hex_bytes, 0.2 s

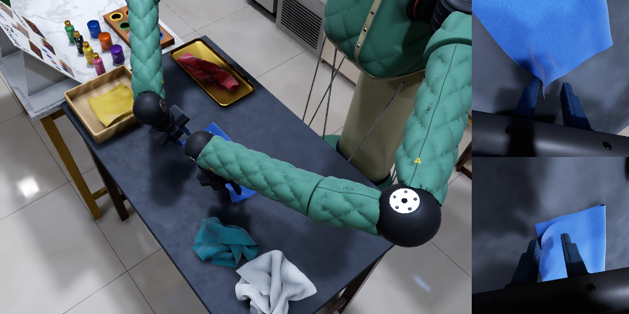R -161 1058 835, 33 91 25, 70 -41 58, 30. L -10 1056 642, 35 94 -2, 93 -35 -9, 30. Base. Camera 1104, 0 81 58, 100 0 0

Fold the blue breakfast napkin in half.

81283077191981C724BAF82C81576F9128666B9BB3800800800
